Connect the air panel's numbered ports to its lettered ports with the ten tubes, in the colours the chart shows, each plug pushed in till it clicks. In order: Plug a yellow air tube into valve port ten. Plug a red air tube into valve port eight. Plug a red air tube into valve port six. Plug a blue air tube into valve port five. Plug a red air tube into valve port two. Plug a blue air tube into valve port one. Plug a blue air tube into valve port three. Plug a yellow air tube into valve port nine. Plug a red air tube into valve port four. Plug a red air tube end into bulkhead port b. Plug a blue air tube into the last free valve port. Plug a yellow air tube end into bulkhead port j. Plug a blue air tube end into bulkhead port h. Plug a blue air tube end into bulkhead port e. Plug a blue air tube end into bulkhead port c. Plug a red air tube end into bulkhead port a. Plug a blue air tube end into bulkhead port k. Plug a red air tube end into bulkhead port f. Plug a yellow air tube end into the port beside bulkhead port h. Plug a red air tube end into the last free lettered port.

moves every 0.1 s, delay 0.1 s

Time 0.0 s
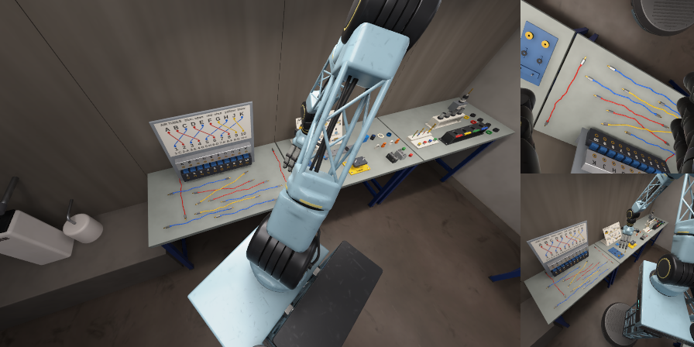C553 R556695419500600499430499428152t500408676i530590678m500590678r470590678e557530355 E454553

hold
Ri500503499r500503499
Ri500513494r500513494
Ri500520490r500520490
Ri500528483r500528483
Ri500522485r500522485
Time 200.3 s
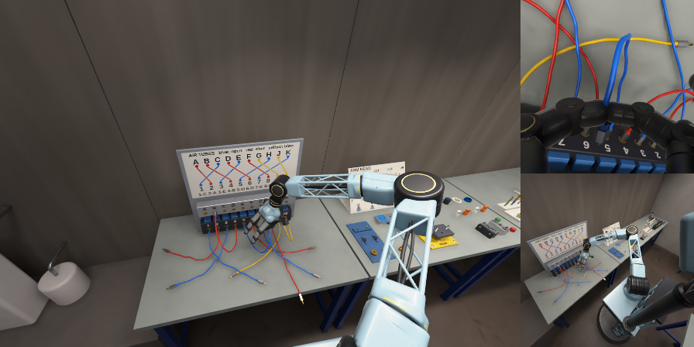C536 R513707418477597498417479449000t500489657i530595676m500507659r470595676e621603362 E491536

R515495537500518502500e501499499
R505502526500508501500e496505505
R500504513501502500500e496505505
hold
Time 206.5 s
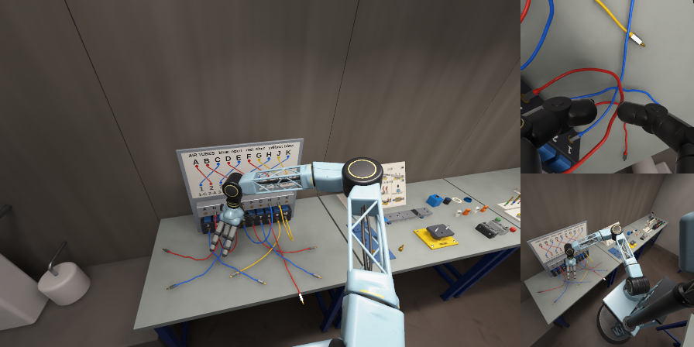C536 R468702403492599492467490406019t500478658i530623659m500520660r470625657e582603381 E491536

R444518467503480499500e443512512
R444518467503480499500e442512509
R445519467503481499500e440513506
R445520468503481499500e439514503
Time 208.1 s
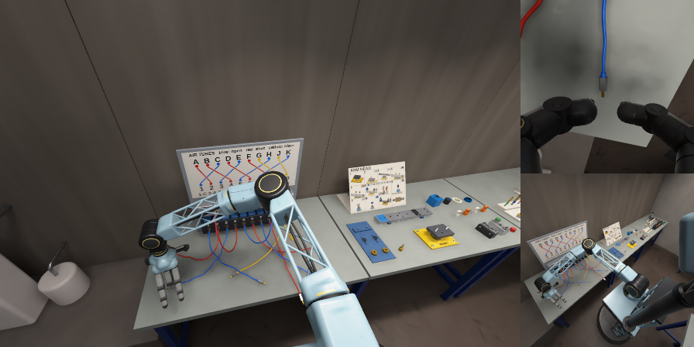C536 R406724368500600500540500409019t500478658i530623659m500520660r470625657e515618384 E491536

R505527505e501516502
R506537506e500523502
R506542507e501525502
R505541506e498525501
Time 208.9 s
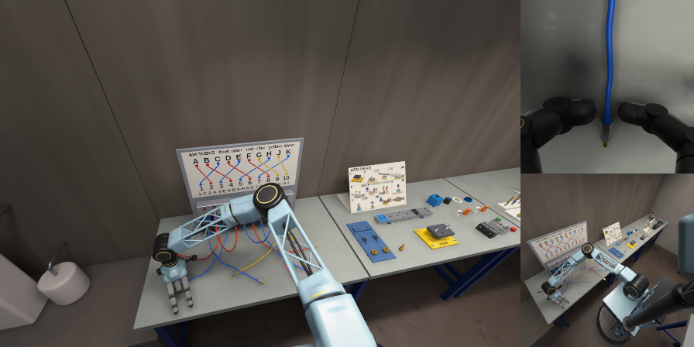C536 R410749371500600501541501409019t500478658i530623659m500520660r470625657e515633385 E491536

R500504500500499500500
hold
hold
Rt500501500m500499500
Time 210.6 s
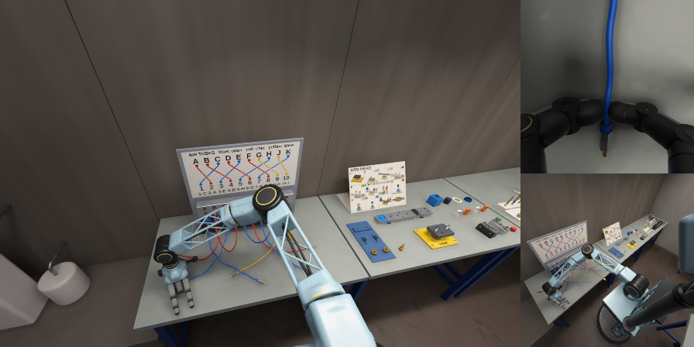C536 R409751371500600501542501409003t500485658i530623659m500511660r470625657e514634385 E491536

R500502500t500518489i500493506m500473481r500493506
Ri500491507r500492506
Ri500490508m500476483r500492506
Rr500492506
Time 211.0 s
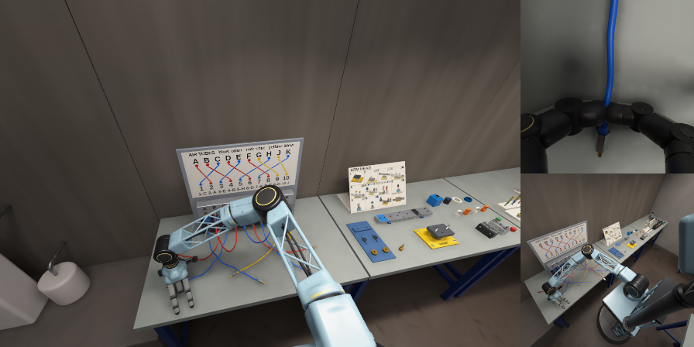C536 R410751371501600499542499409000t500488657i530619662m500506658r470619662e514634385 E491536

Rt500516490i500492506r500492506
Ri500490507
R500500501r500492506
R500498501i500492506r500492505
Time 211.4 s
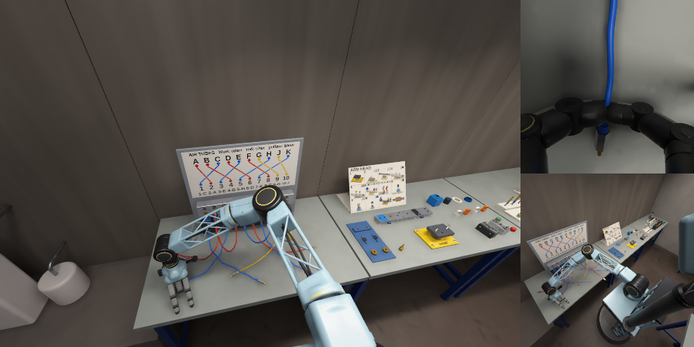C536 R410751371501600498542498409000t500489657i530615665m500507658r470616664e514634385 E491536

R500494502r500492505
R500490502r500492505e503493501
R500485501r500492505e504490501
R500482499r500492505e504489501
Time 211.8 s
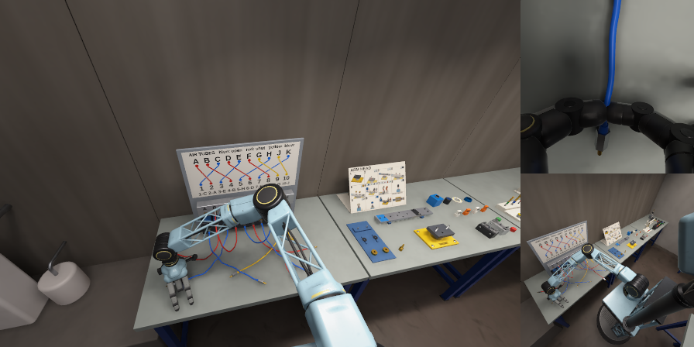C536 R410748371501600500542500409000t500489657i530609670m500507658r470606670e514633385 E491536

R500483499r500492504e505489501
R500487500e501492500
R500494500r500496502e501496500
R500497500r500496501e500498500
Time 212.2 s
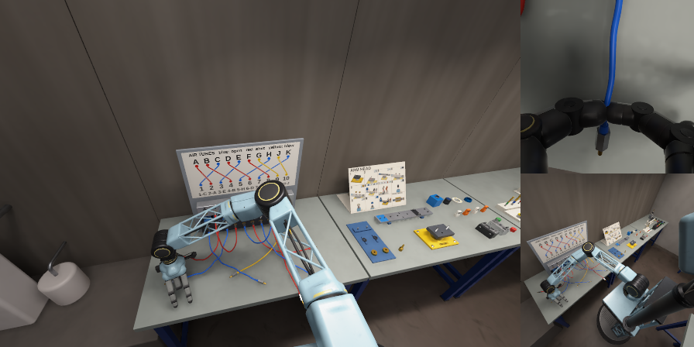C536 R410742371500600501542501409000t500489657i530608670m500507658r470598675e516628385 E491536

Rr500497501e500499500
hold
hold
hold
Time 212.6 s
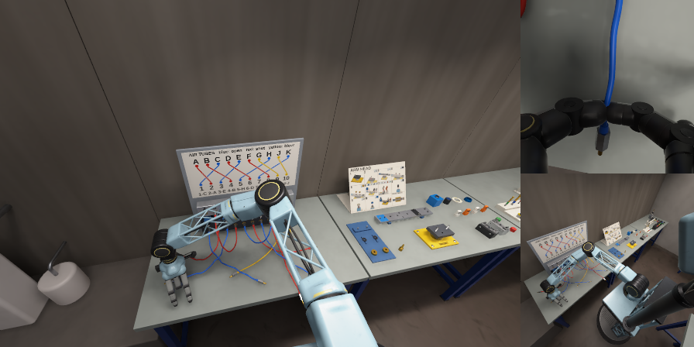C536 R410742371500600501542501409000t500489657i530608670m500507658r470594676e516628385 E491536

R500498500
R502493501500502500500
R506486503500504500500
R517476508498510500500e523488505
R529469514497518501500e536484507
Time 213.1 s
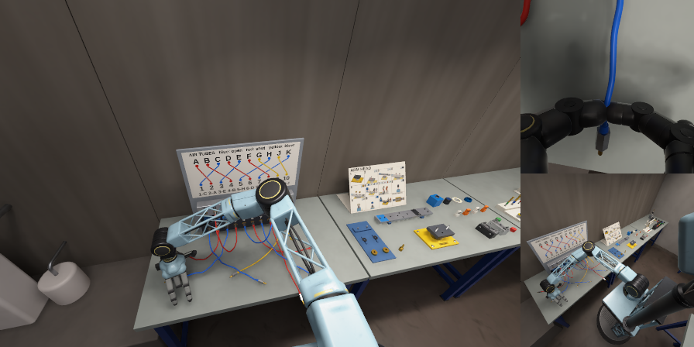C536 R411739372500600501539501408000t500489657i530608670m500507658r470594676e517626385 E491536

R541466520496525501500e549478507
R547466522495529501500e558479506
R549468525494531502500e562480503
R551470527494532503500e564479499
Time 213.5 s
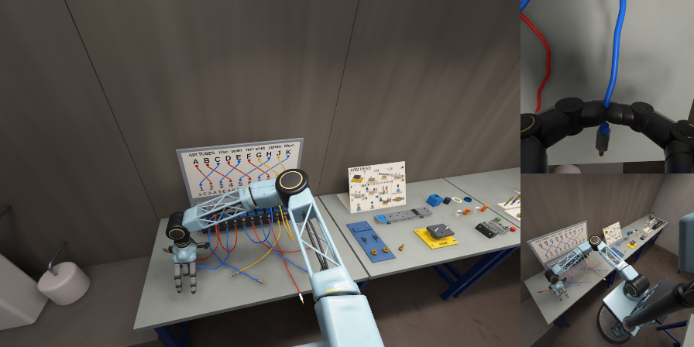C536 R426725379497600496506497400000t500489657i530608670m500507658r470594676e537618388 E491536

R552473528495533503500e565481495
R552474529495533503500e564483492
R552477530495533504500e562486489
R551478532496533505500e562485485
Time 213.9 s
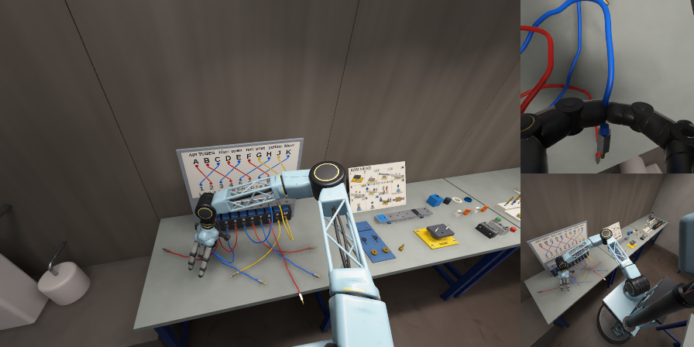C536 R448713391490599493459489409000t500489657i530608670m500507658r470594676e565609386 E491536

R551480533497533505500e559484481
R551482535498533505500e555486479
R548485538499532505500e548488479
R543489541499530505500e538492482
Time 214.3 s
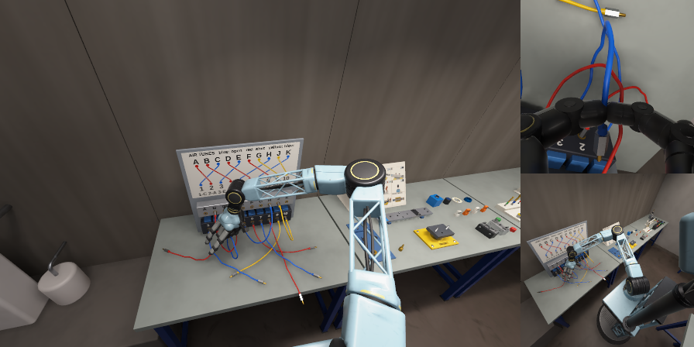C536 R469705405479598497422481441000t500489657i530608670m500507659r470594676e590602378 E491536

R532496542499524504500e525497488
R521502539500517502500e511503496
R509506529501509501500
R502506517501503500500
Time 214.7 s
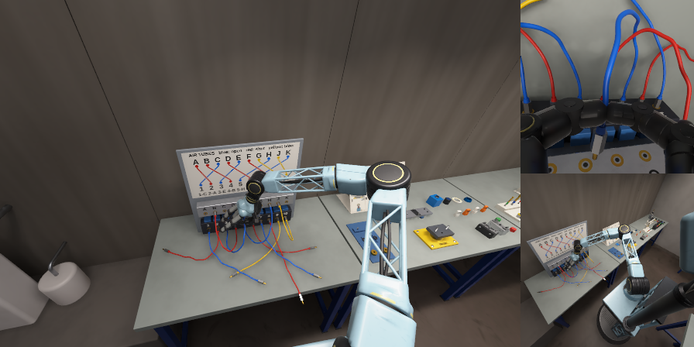C536 R483703422473596504407475473000t500489657i530608670m500507659r470594676e602602373 E491536

R499504507
hold
hold
R500499500
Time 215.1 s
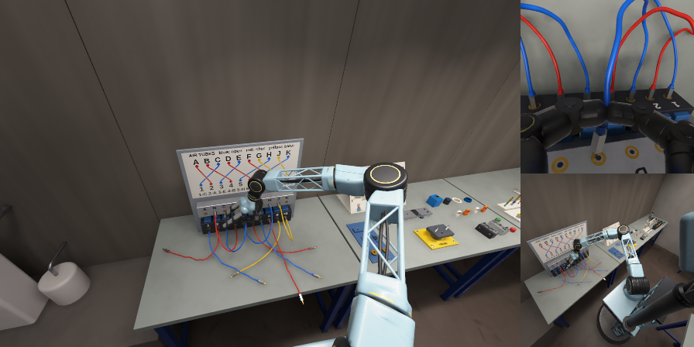C536 R484704427473596505406475475000t500489657i530608670m500507659r470594676e601603374 E491536

hold
hold
hold
R498502503
R495504506500499500500
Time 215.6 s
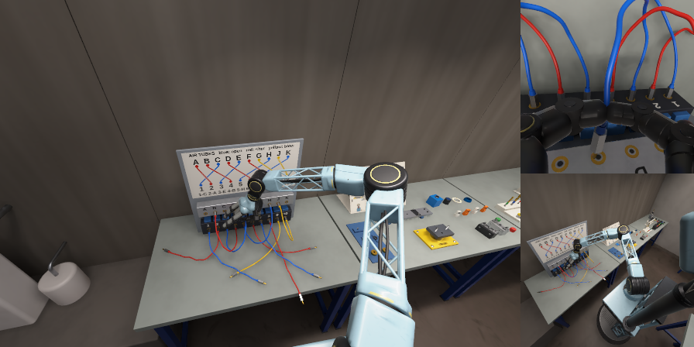C536 R484704427473596506406475475000t500489657i530608670m500507659r470594676e601603374 E491536

R494505508500498500500
R494505508500498500500
R495505508
R496505508
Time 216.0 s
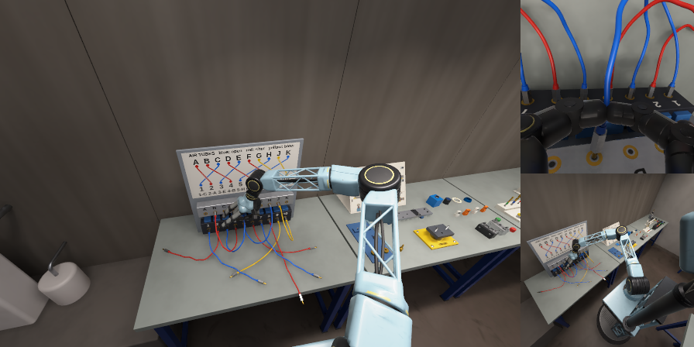C536 R481706430473596505407475473000t500489657i530608670m500507659r470594676e598605376 E491536

R498504507e497508503
R499502505
R502498503
R504495502
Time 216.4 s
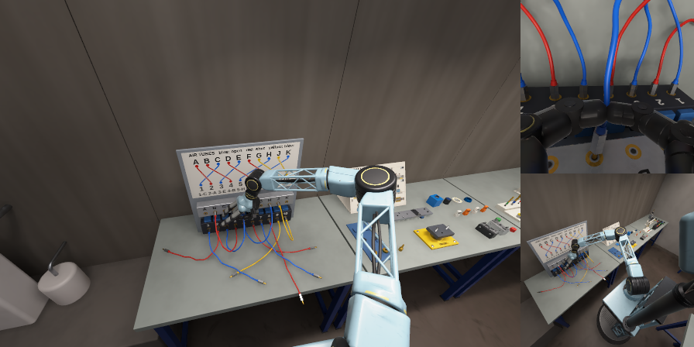C536 R480708433473596505407475473000t500489657i530608670m500507659r470594676e597608377 E491536

R506494502500501500500
R506495502500502500500
R504497502
hold
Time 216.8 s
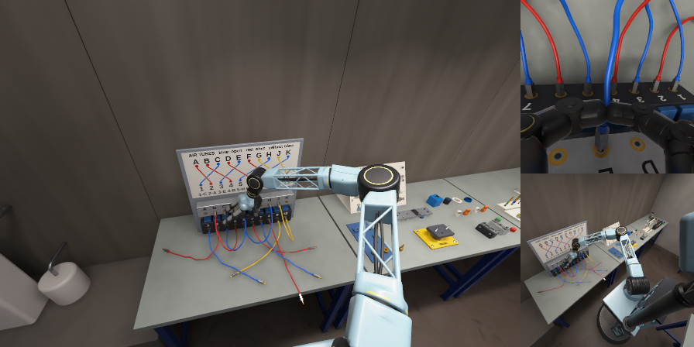C536 R483706434473596505406475474000t500489657i530608670m500507659r470594676e598606376 E491536

hold
hold
R499499503
R497499506
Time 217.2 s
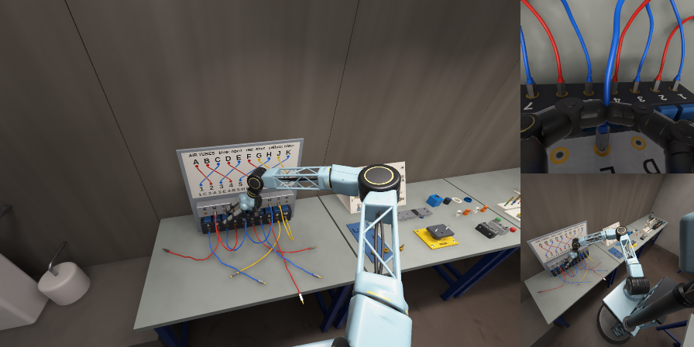C536 R483706434473596505406475474000t500489657i530608670m500507659r470594676e598606376 E491536

R496500509
R496500511
R497499511
R498499512
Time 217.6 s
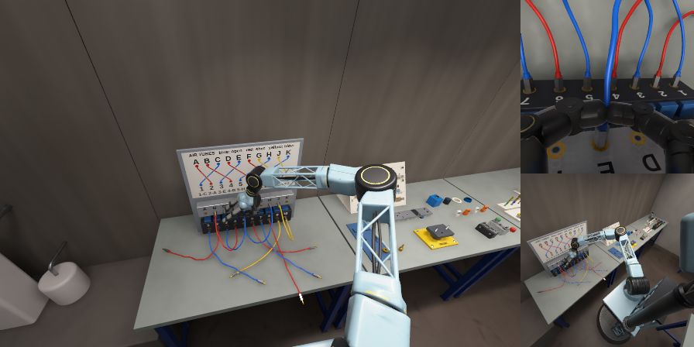C536 R481705437473596505406475475000t500489657i530608670m500507659r470594676e596607377 E491536

R499500513
R499500510m500475483
R499499509
hold
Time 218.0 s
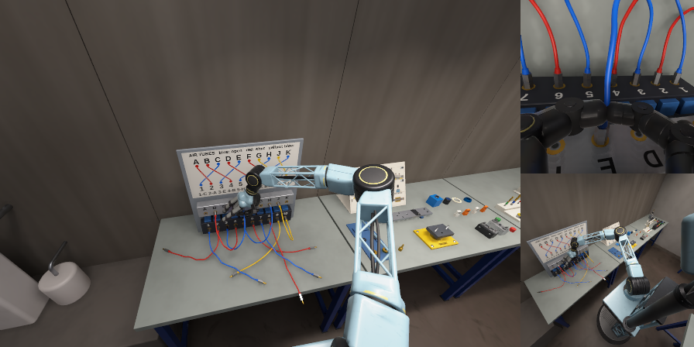C536 R481705439473596505406475475000t500489657i530608670m500507659r470594676e595607378 E491536

hold
R500499504m500476483e502504500
R501499500t500510493i500504497m500484489r500508496
R502500499t500498498i500505496m500500497r500517491
R501499498t500490502i500513489m500511501r500523487
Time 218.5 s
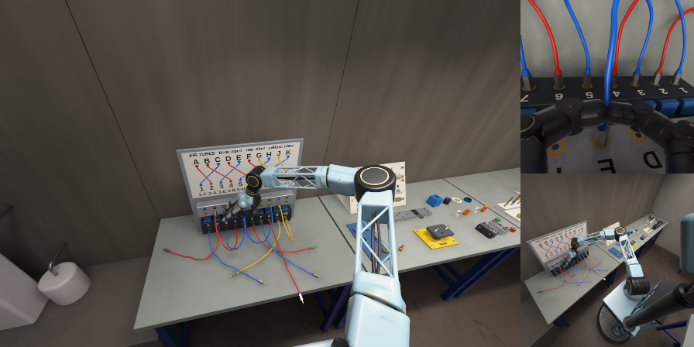C536 R481705437473596506406475475000t500489657i530609670m500507659r470596676e596607378 E491536

R500499498t500489501i500514489m500513501r500517489
R500500498t500490501i500514489m500512501r500515489
Rt500495500i500508493m500506501r500506495
R500500499t500499500i500505496m500501501r500509492
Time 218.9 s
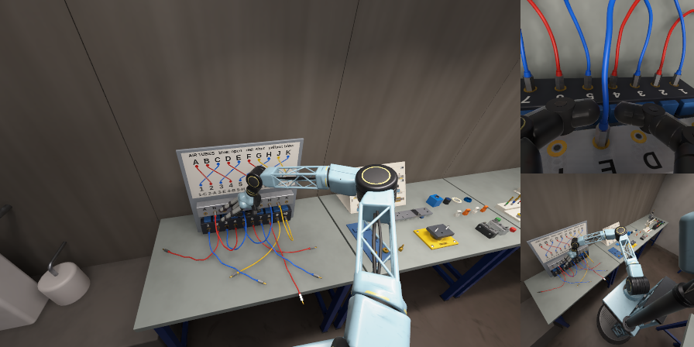C536 R482705436473596506406475475017t500479658i530619662m500519660r470617664e597607377 E491536

Ri500503497r500505496
Rr500503497
Rm500499500
hold
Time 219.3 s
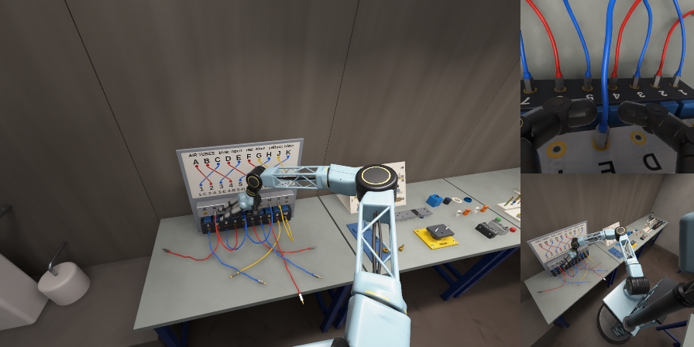C536 R482705436473596505406475475019t500478658i530624658m500520661r470624658e597607377 E491536

R501496498
R501490495500501500500
R505482486500508500500
R510477473499518498500e510465485
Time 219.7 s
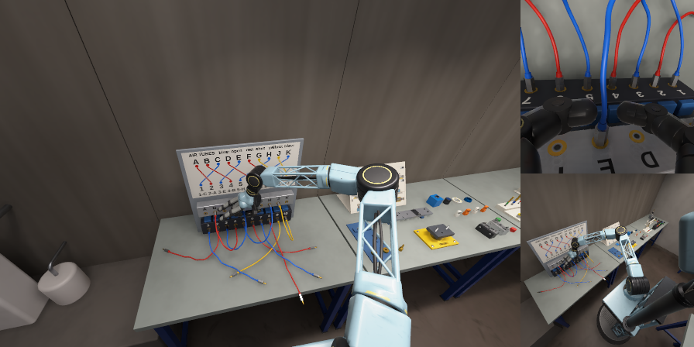C536 R482704435473596506406475475019t500478658i530624657m500520660r470625657e597605376 E491536

R514480465498525497500e508457482
R513489465498528497500e502458483
R513496468498528497500e497461485
R513500467497529497500e493464486
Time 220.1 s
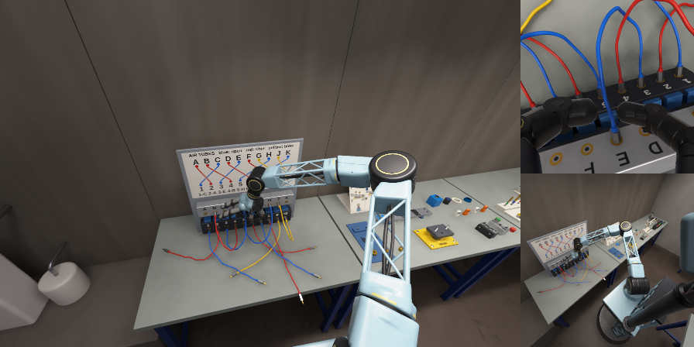C536 R487696423480597513403478508019t500478658i530625657m500520660r470625657e600588370 E491536

R514502467496530497500e491468488
R513504468496531498500e489473490
R511506469496532498500e487476492
R510508468495533498500e485480494
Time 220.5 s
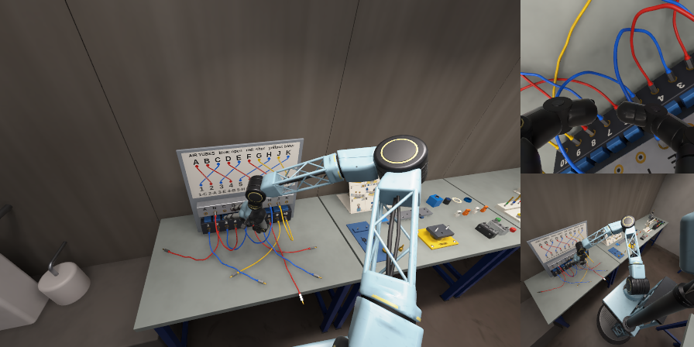C536 R493697409490598516415483551019t500478658i530625657m500520660r470625657e597574364 E491536

R509509468494535499500e485484496
R508511469494536499500e486488498
R506513470495536499500e486492501
R504515472495535500500e487495502
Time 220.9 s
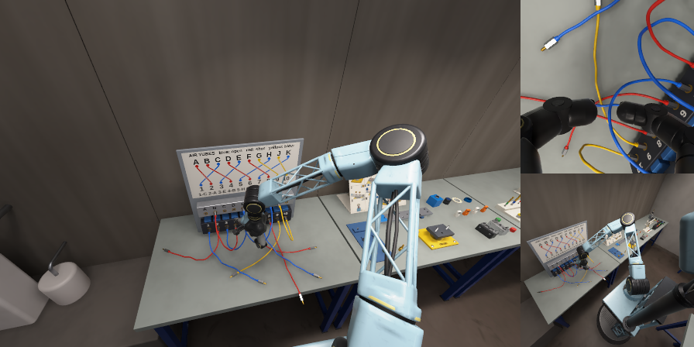C536 R497701395499599512452489587019t500478658i530625657m500520660r470625657e590566362 E491536

R501516473495535501500e488498503
R501519475495536502500e489501505
R500522475495536502500e490504507
R500527477496533503500e490508509
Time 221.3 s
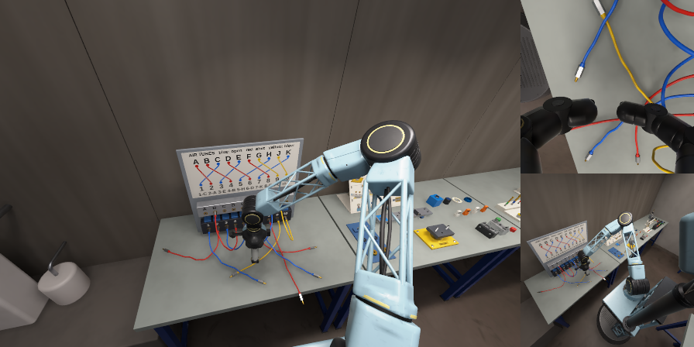C536 R499708383502600505504495600019t500478658i530625657m500520660r470625657e585565363 E491536

R500532480497529503500e491512511
R500530485498521502500e492514511
R500522492499511501500
R500513497
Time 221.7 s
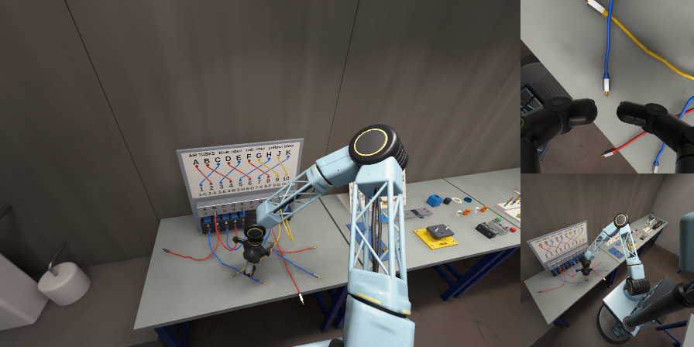C536 R499720375500600500545500589019t500478658i530625657m500520660r470625657e581570367 E491536

hold
R500501500500500500500
hold
hold
R500506501
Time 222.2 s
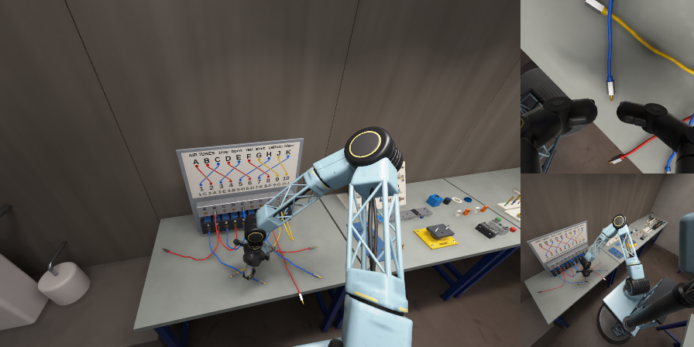C536 R499724374500600500548500588019t500478658i530625657m500520660r470625657e579571369 E491536

R499514502500499500500
R497527503500497500500e493523515
R495537503500496500500e490532519
R496543502500497500500e488535520
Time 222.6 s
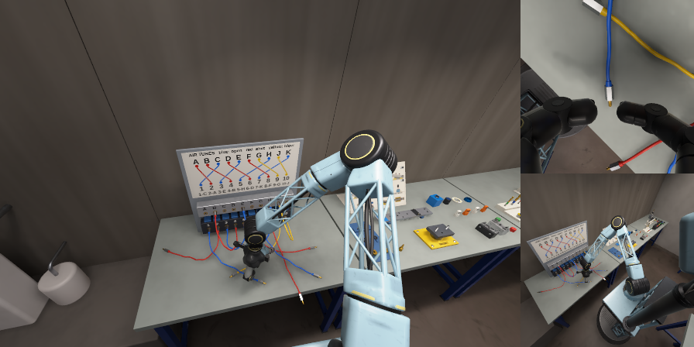C536 R498730375500600500546500589019t500478658i530625657m500520660r470625657e578577372 E491536

R496541502500498500500e488533517
R497534501e491527513
R499526501501499500500e494521509
R500517500
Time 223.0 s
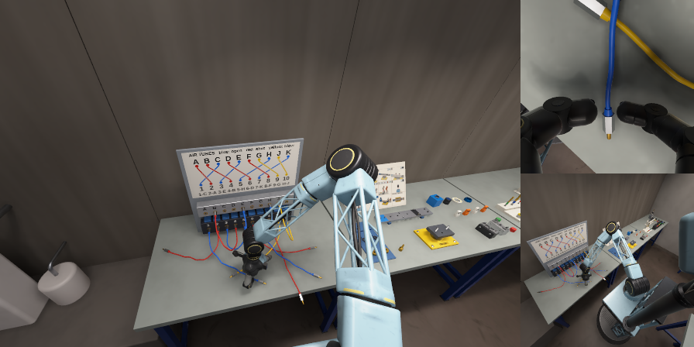C536 R496747376500600499543501590019t500478658i530625657m500520660r470625657e573591380 E491536

R500510500
R500505500
hold
hold
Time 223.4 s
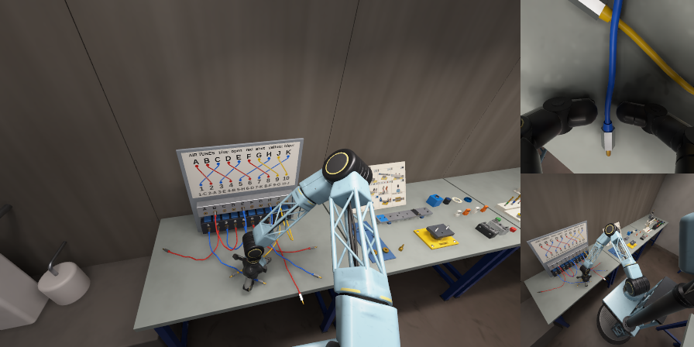C536 R496752376500600500542500591018t500478658i530625657m500519660r470625657e572595381 E491536

Rt500503500m500497500
Rt500504500m500496500
hold
Rt500504501m500496501
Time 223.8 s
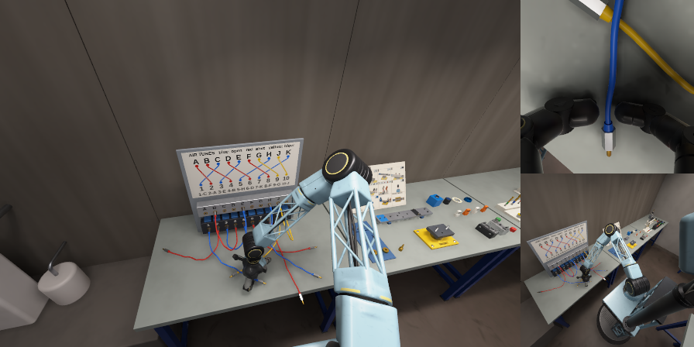C536 R496752376500600500542500591014t500480657i530625657m500517659r470625657e572595381 E491536

Rm500496501
Rt500503501m500496501
Rt500503501m500496501
Rt500504500m500496500
Rm500496500
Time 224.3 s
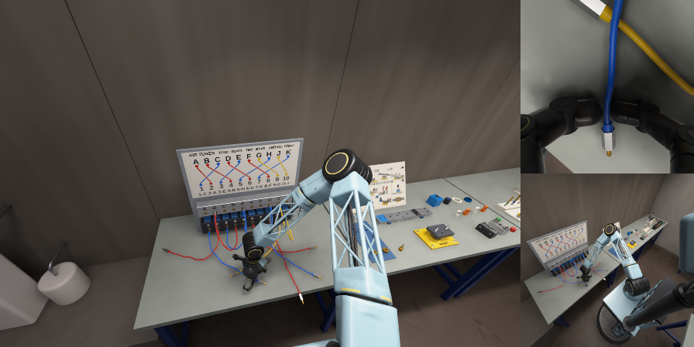C536 R496752376500600500542500591005t500484658i530625657m500512660r470625657e572595381 E491536

Rt500504500m500496500
Rm500496500
Rt500504500m500495500
Rt500505497i500497503m500490495r500497503
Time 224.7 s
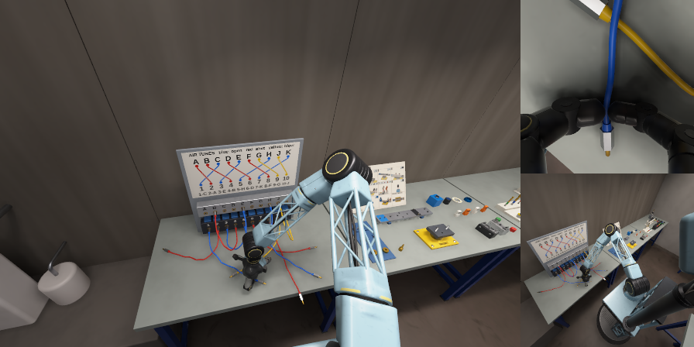C536 R496752376500600500542500591002t500486658i530625657m500511660r470625657e572595381 E491536

Rt500512493i500493506m500481488r500493506
Rt500517489i500493506m500473481r500493506
Ri500492506m500475482r500492506
Rt500516490i500492506m500477484r500492506
